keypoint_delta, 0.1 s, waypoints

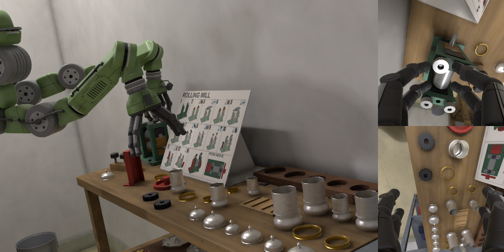R -131 246 1329, 20 98 -5, 84 -14 52, 126, tips 18 -74 147, 18 74 147, -18 74 147, -18 -74 147. L -166 252 1876, -8 99 7, -68 0 -74, 32, tips 19 24 146, 18 -24 146, -18 -24 147, -18 24 146. Base. Camera 430, -3 16 99, 98 17 0

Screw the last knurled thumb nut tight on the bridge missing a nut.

R500500501499499499499500499i500500500m500500500r500500500 L500500500507500495489500498t500500500i500501500m500501500r500499500 B500500500
